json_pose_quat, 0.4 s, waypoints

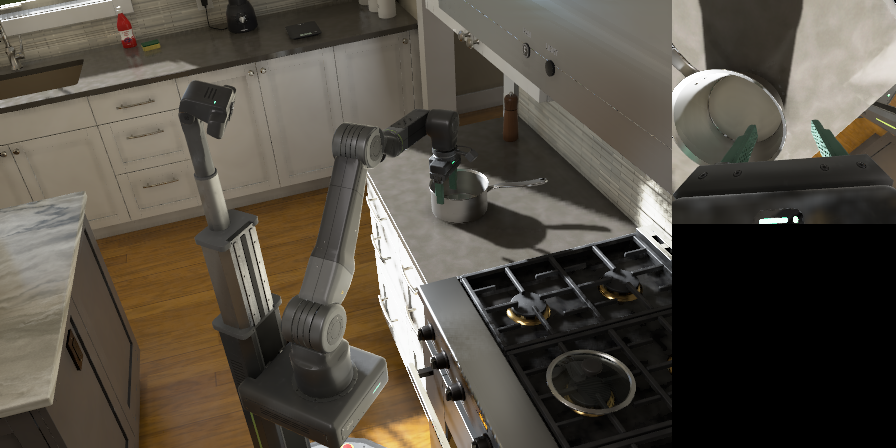R 99 643 113, 0 0 -100, 0 -100 0, 76. Camera 874 -911 1214, -51 66 -56, 84 53 -13
{"arm": {"position": [0.099, 0.643, 0.113], "rotation": [0.002, 1.000, 0.000, 0.000], "gripper": 0.076}}

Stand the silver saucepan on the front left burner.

{"arm": {"position": [0.099, 0.642, 0.061], "rotation": [0.001, 1.000, 0.000, 0.000], "gripper": 0.041}}
